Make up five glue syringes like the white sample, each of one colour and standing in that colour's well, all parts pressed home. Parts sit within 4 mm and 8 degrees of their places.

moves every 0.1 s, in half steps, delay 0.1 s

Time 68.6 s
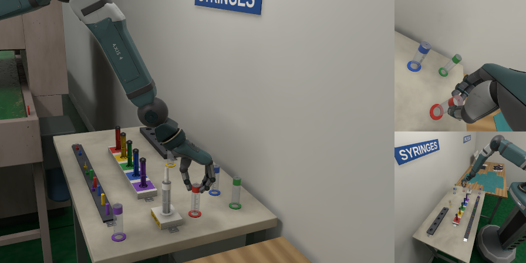C520 R501628493500600500600500497016t515531624i524561626m506561626e424501491

R498476501
R494452507m499490495
R486426521500496500500
R475414536500494500500
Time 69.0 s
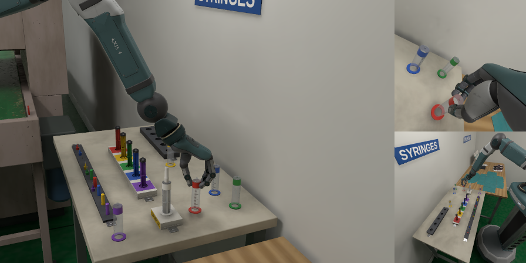C520 R500623493500600500600500497015t515532624i524561626m506561625e422497492

R461418555500490500500t503524491i497487495m500489495
R451432569500486500500t503527489i497485494m500488494
R444446579499484502500t504529488i497484494m499487494
R442456585499482502500t504530488m499486494
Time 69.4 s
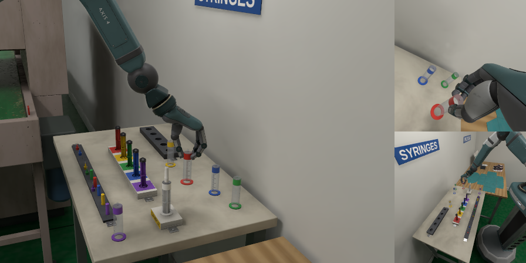C520 R493607504501600500600499504015t515532624i524561626m506561625e413482497

R439466588499482502500
R438474592500480500500
R435480594502480501500
R435484596501478502500
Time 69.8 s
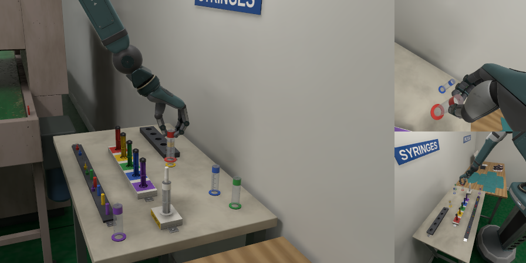C520 R480599521501600500598499518014t515532624i524561626m506561625e404473504

R435488596499478502500
R435492596500476500500
R435494596500476500500
R435498596502476501500
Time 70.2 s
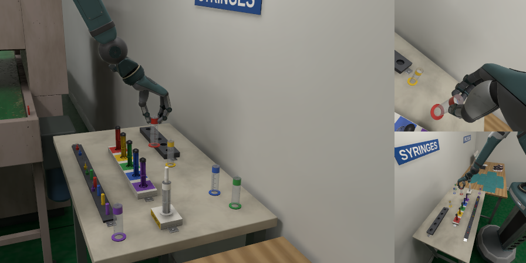C520 R467596540501600500594500534014t515532624i524561626m506561625e397469512

R435498596502476501500
R433500595499476502500
R433500595499474502500
R432502597500474500500
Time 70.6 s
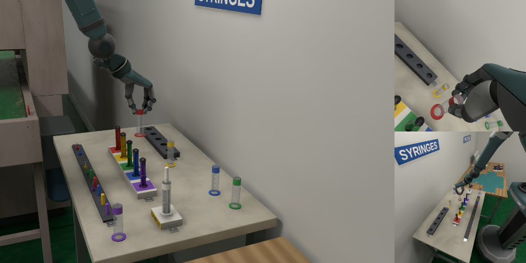C520 R453596559500600500587500550014t515532624i524561626m506561625e391467520

R432502597502476501500
R433502593502476501500
R438502586500478500500
R447502576500480500500
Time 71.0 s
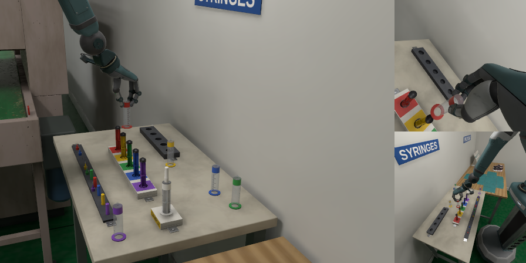C520 R440596578500600500576500565014t515532624i524561626m506561625e386467528

R461506555500486500500
R473508536502492501500
R486506519
hold
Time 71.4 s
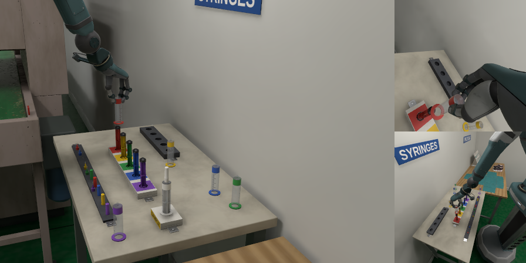C520 R431597590500600500568500573014t515532624i524561626m506561625e383469533

hold
hold
R498508499502502499500t504533485i497482492m500485492
R497514497504504499500t504535483i496480492m500483492
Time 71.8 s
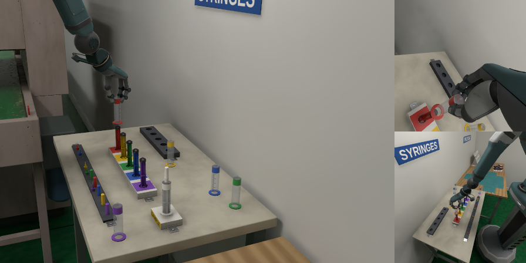C520 R431598591500600501568499573014t515532624i524561626m506561625e383469534

R499518498504502499500m499483491
R501518498t505536482
R501524498
R500530500t506535483i497479491
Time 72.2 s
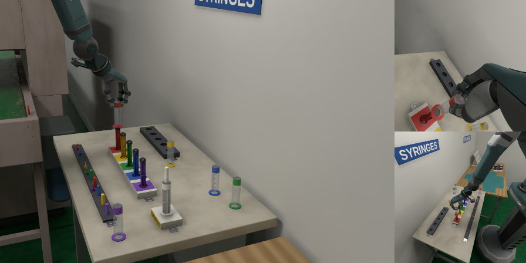C520 R430601591501600503569497572014t514533624i523562626m504561625e385471536

R500542500
R500554500
R500560500
R498556499
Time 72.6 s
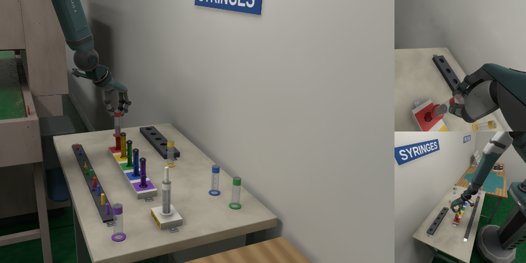C520 R430611591501600503569497572014t514533624i522562626m504561625e389477540

R499544498
R501532498
R499532498
R500528500
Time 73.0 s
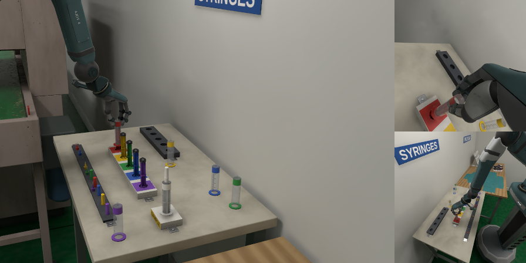C520 R430619591501600503569497572014t515533624i522562626m504561625e392484544

R499530498t505536482i498480492
R499534498
R500532500
R499524498
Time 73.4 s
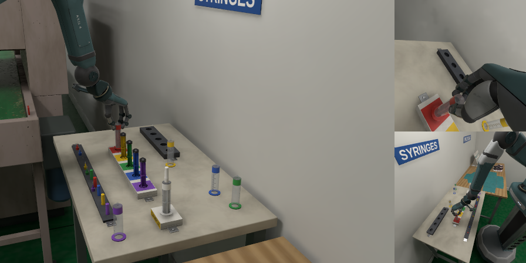C520 R430622591501600503569497572013t514533624i524561625m504561624e394487545

R499518498
hold
hold
R499508498t502519494i498490497m501491497
R499502498t500501500i500499500m500499500
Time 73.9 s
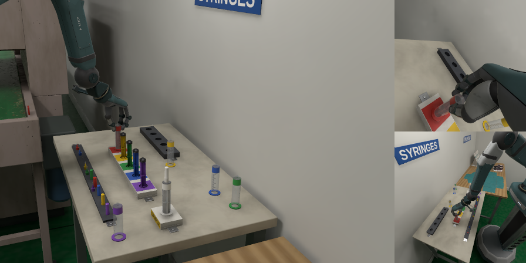C520 R430623591501600504569496572013t515533624i524561625m504561624e394488546

R498502499t500498500i500502500m500502500
R498502499t500496500i500504500m499504500
Rt500490500i500510500m500511500
R500498500t501486500i500513499m501514500
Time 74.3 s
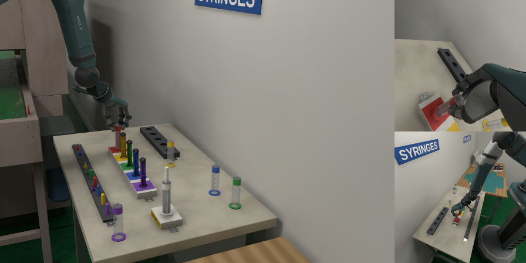C520 R430623591501600503569497572019t514530624i524564626m504564625e394487546

R500480500t501491500i500509499m502510500
R502462499i500503500m502503500
R507458496500502500500
R519466491500504500500t500501500m501498500
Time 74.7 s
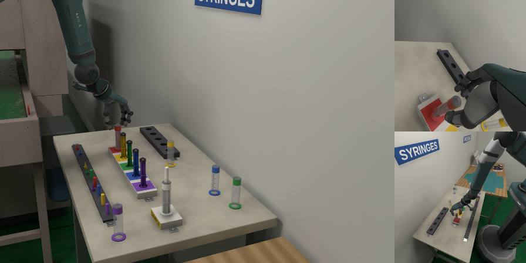C520 R430619591501600503569497572041t515519624i524575625m505576625e393484544

R547480482500510500500
R573492471498514501500
R588496463498518501500
R595498461498518499500
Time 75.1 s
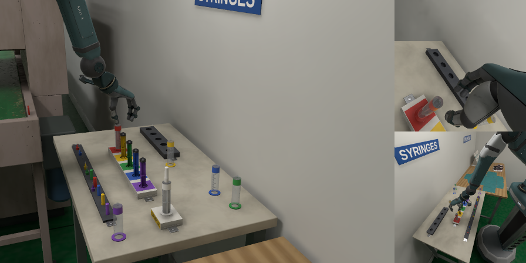C520 R439614587501600502574498567039t515520624i524574626m506574625e394482540

R595500461498518499500
R597502459498516499500
R597504459498516499500
R593508458498516499500
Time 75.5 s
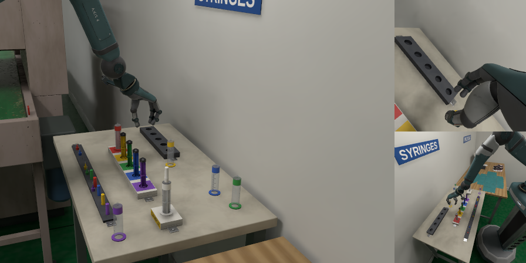C520 R459614580500600501582499558039t515520624i524574626m506574625e402485534

R581512463498514499500
R567518470498510499500
R545524482500506500500
R524526488
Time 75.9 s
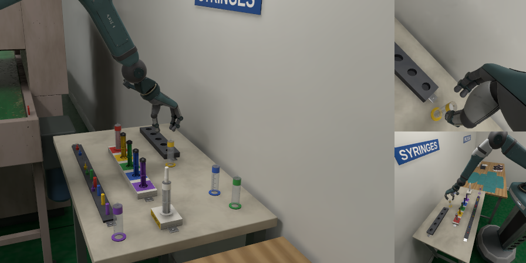C520 R476617572500600500587500549039t515520624i524574626m506574625e410491530

R508516494
hold
R500500500500500500500
R500500500
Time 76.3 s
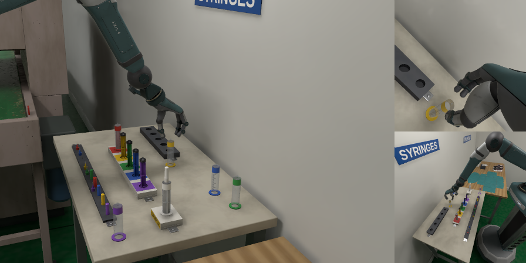C520 R479620571500600500588500548039t515520624i524574626m506574625e412495530

hold
R500504500t500504500i500494499m500496500
R500520500
R498538499t500504500i500494500m500496500
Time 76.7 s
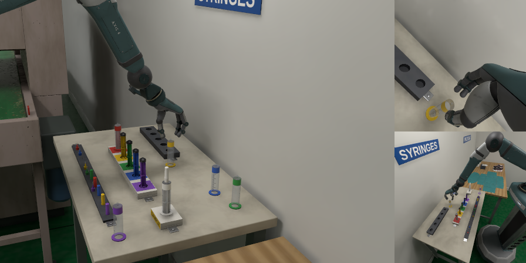C520 R479621571500600500588500548038t515520624i524573626m506573625e412495530

R498540499t500504500i500496500m500496500
R500528500i500496500m500496500
R500512500t500504500i500495500m500496500
Rt500504500i500496500m500496500
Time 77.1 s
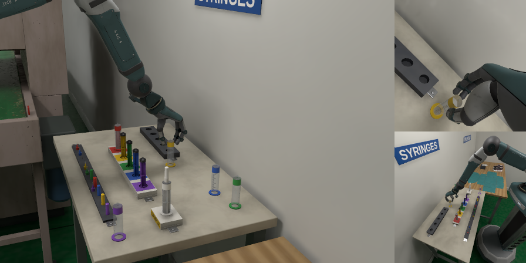C520 R479628571500600500588500548027t515525624i524566625m506568625e414500531

Rt500504500i500496500m500496500
Rt500504500i500495500m500496500
Rt500504500i500495500m500496500
Rt500499500i499500500m500495500
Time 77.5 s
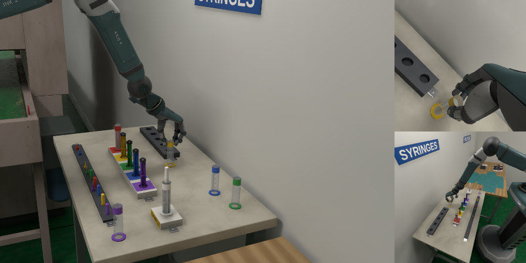C520 R479628571500600500588500548019t515529624i524562625m506563625e414501531

Rt500506498i499497499m500498499
Rt502518494i498492497m500494497
R500498500t502524492i498489496m500492496
R500478500t502522493
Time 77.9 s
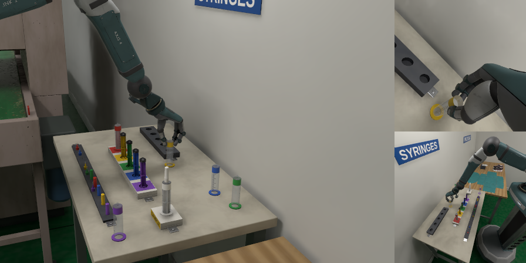C520 R479628571500600500588500548017t515530624i524561625m506562625e414501531

R496454499i498488496m499491496
R489426501
R479410502500498500500
R463406504500496500500t502522492m500490495
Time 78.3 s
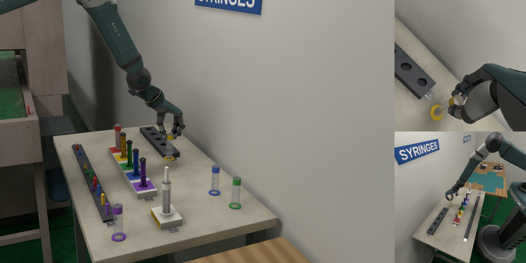C520 R478619571500600500588500548015t515531624i524560625m506562625e411493530

R447414503500494500500t503525491i497486495m500488495
R427428506500492500500t503528489i497485494m500487494
R413444506500490500500t503529488i497484494
R404462509499488502500
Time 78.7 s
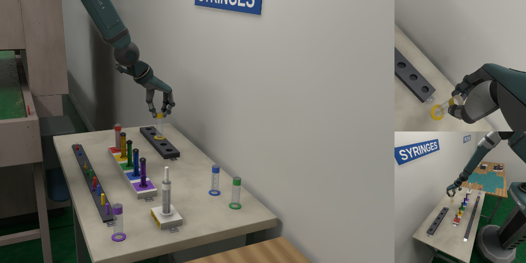C520 R467601572501600501586499552015t515531624i524560625m506561625e400477527

R402478509499486502500
R408492509499486502500
R419500508499488502500
R442508506499492502500
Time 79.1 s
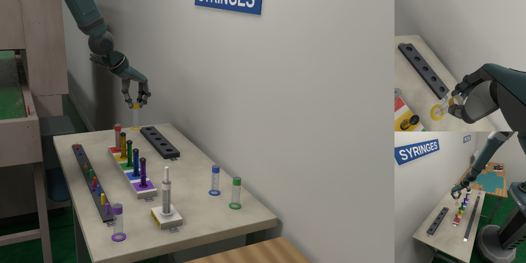C520 R447596573501600500580499559014t515532624i524560625m506562625e389468525

R465512505500494500500t503526490i497486494
R484508506t503520493i498489496m499490496
R493504502
hold
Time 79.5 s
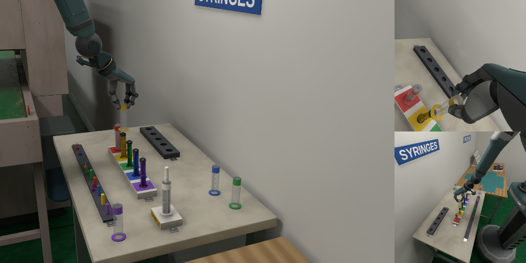C520 R439597574501600500577499563014t515531624i524560625m506561625e386467526

hold
R500508500502502501500t503523492i497487495m500489495
R496514499504504499500t503525491i497486495m500488495
R497518497
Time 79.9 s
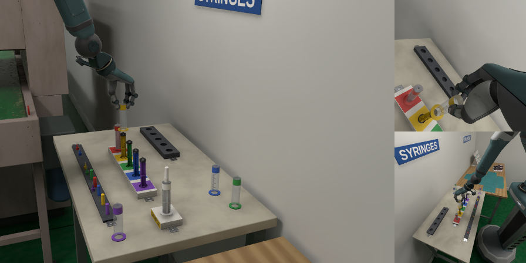C520 R438598574500600501578499563015t515531624i525560625m506561625e387467527

R500518500502502499500t503525490
R502524501m499488494
R500530500
R500542500
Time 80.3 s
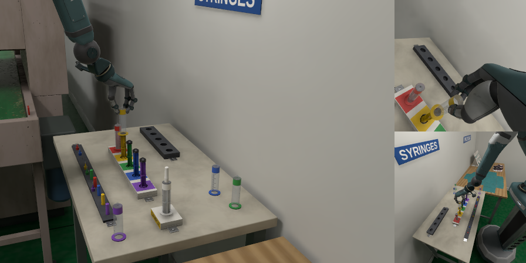C520 R438602574501600503579497561014t515532624i525560625m506561625e389470529

R499554502
R499560502
R500556500
R500544500
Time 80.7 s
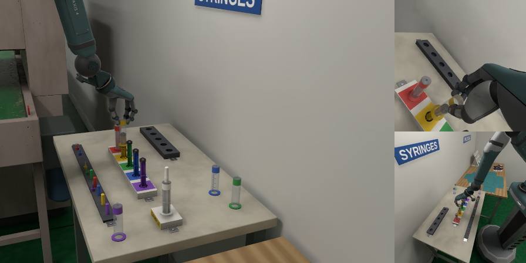C520 R438613574501600503579498562014t515532624i525560625m506561625e395477534

R500534500
R499532498t504528488i496484493m500487494
R500528500t504532486i496482492m500485493
R498530499t504535483i496482492m500484492
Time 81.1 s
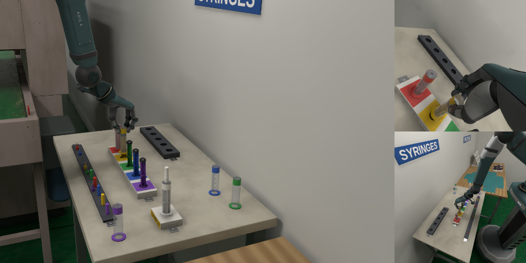C520 R438619574502600503579497561014t515532624i525560625m506561624e398483537

R498532499m499484493
R498536499
R498528499m498483492
hold
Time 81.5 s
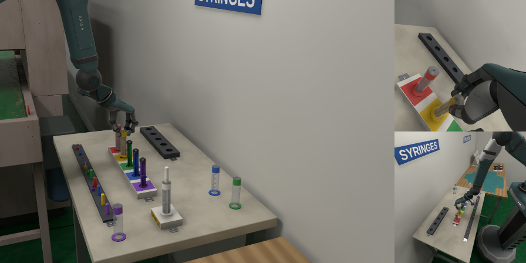C520 R438622574501600503579497561013t514532623i526559625m506561624e400486538

R498516499
hold
hold
R499508498t504527489i496487495m500487494
R499502498t501509498i498496499m500495499
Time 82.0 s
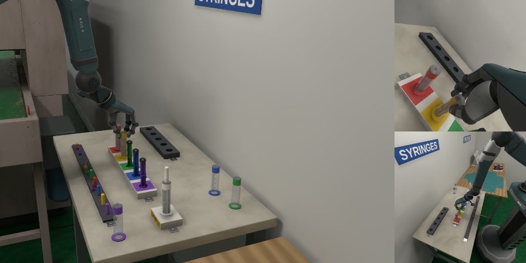C520 R438623574502600503579497562013t514532623i526559625m505561624e400486538

Rt500499500i500501500m500501500
R498502499t500497500i501503500m500503500
Rt500496500i501504500m500505500
R500498500t501489500i501514500m500513500
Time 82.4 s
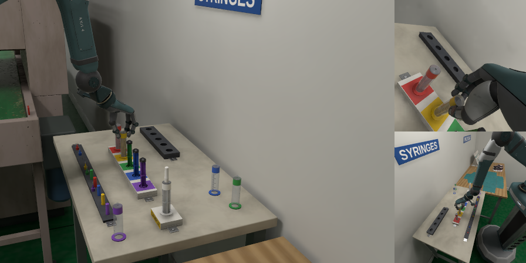C520 R438623574501600503579497562018t514530624i525561625m505563625e400486538

R500480500t501489500i499513500m501512500
R502460499t501493500i498509500m501506500
R509456492500502500500
R521466485500506500500t501500501m500499501
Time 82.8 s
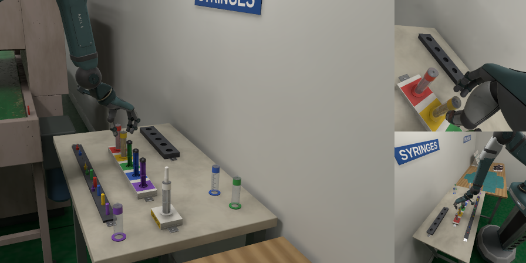C520 R438619574501600503579497561040t514520624i525574625m506575625e398483536

R543482467500512500500
R566492451500518500500
R580496438500520500500
R586498433498522499500
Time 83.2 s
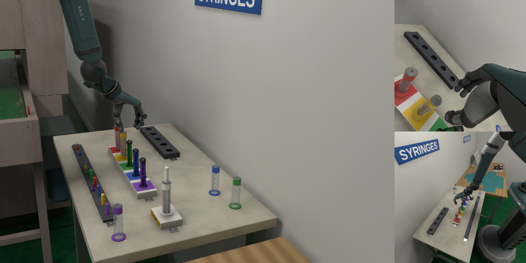C520 R447614568501600503584497555040t515519624i524574625m506574626e400479531

R587500431498522499500
R587502431498520499500
R587500431498520499500
R587500429500520500500
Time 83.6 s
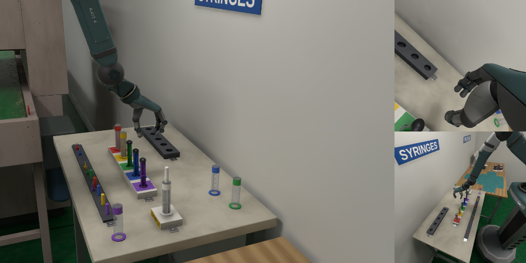C520 R464614554501600502591498541040t515520625i524574625m506574626e406482522

R587500429500518500500
R587500429498518499500
R587502431498516499500
R587500431498516499500
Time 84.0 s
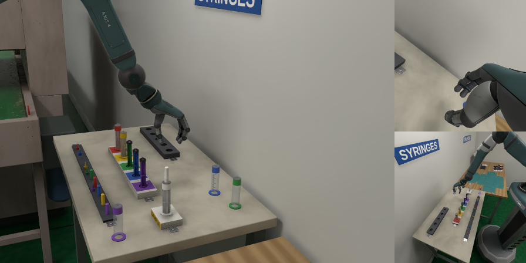C520 R482614540501600501596499529040t515520625i524574625m506574626e413486515

R587502431500516500500
R585502431500514500500
R587504431498514499500
R586504433498512499500
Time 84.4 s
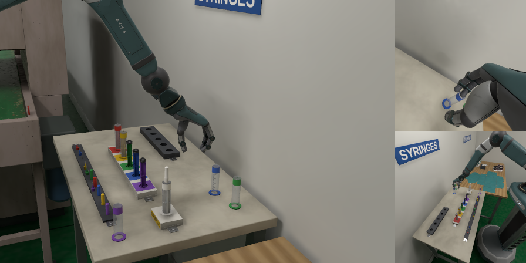C520 R501615526500600501598500517040t515520625i524574625m506574626e419493507

R584506433500512500500
R582508432500512500500
R574512438501510498500
R564514450499508498500
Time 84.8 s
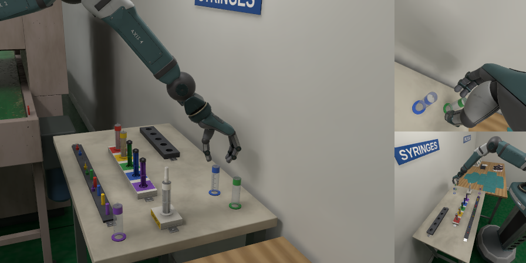C520 R518616513499600500600501508040t515520625i524574625m506574626e425504501

R543518467
R525520480500504500500
R509514490
hold
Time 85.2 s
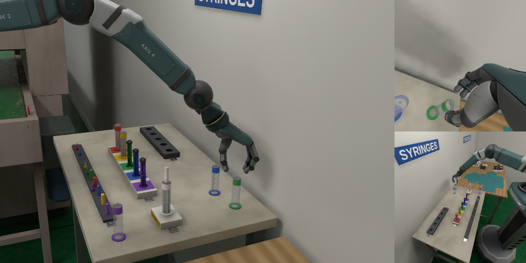C520 R528620505499600500600501504040t515520625i524574625m506574626e429515497

hold
hold
R500520500t500505500i500496500m500495500
R501540502
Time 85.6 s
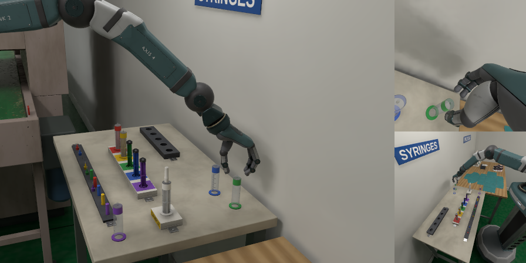C520 R528620505500600500600500504040t515520625i524574625m506574626e429515497

R501542502t500505500i500496500m500494500
R501526502t500505500i500496500m500494500
R498512499t500505500i500496500m500495500
R498504499t500505500i500496500m500494500
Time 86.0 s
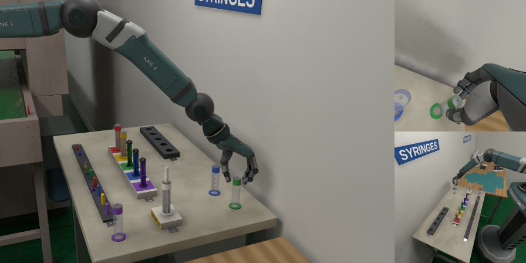C520 R529628505499600500600501504029t515525625i524570625m506568626e430521497

Rt500505500i500496500m500494500
Rt500505500i500496500m500494500
Rt500500499i500496500m500499499
Rt499499499i500496500
